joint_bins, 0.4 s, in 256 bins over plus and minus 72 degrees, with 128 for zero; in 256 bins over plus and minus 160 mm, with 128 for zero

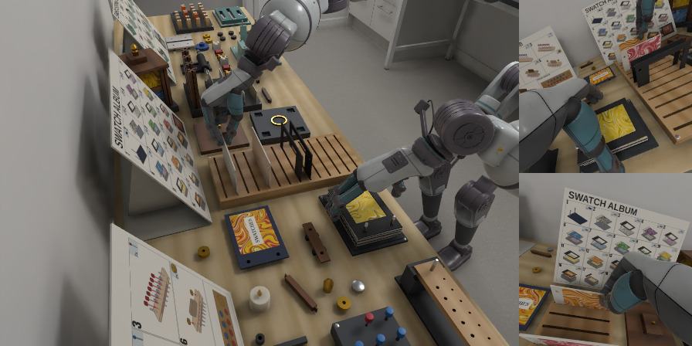R joints 107 28 -78 71 48 -63 76, 1003 -96 109, 12 28 -95, 93 -37 1, 0, tips 22 49 152, 25 66 155, 9 56 79. L joints 71 43 -37 105 47 -74 35, 788 196 55, -2 -17 -99, -99 14 0, 119, tips 22 23 147, 30 -140 147, 6 -139 149. Torso joints 410. Base. Camera 1245 590 650, -33 -66 -67, -89 45 -1

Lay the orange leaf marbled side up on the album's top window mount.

129 128 129 129 129 126 127 1 128 128 128 128 128 128 128 128 128 128 128 128 128 128 128 128 255 127 128 128 128 128 128 128 128 128 128 128 128 128
